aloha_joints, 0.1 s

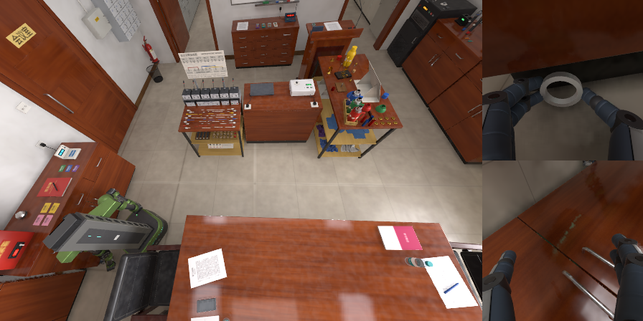R joints 5 -1 135 12 -112 -90, 458 -124 417, 25 76 -60, -28 65 70, 126, tips 0 -75 146, 12 74 147, -12 74 147. L joints 91 9 31 62 -86 -53, 297 523 38, 89 38 -27, 33 -92 -22, 48, tips 0 32 145, 12 -34 147, -12 -33 146. Torso joints 23. Base. Camera -1366 -611 2330, 29 -36 -88, -87 -49 -9
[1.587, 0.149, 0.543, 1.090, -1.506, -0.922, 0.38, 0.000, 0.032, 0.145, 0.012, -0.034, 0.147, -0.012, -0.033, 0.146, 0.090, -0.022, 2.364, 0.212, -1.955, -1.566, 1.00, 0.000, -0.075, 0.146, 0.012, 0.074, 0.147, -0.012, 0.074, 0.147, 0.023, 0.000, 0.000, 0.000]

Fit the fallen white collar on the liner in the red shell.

[1.652, 0.110, 0.644, 1.014, -1.612, -0.847, 0.27, 0.000, 0.018, 0.141, 0.012, -0.020, 0.144, -0.012, -0.020, 0.144, 0.090, -0.022, 2.364, 0.212, -1.954, -1.566, 1.00, 0.000, -0.075, 0.146, 0.012, 0.074, 0.147, -0.012, 0.074, 0.147, 0.023, 0.000, 0.000, 0.000]
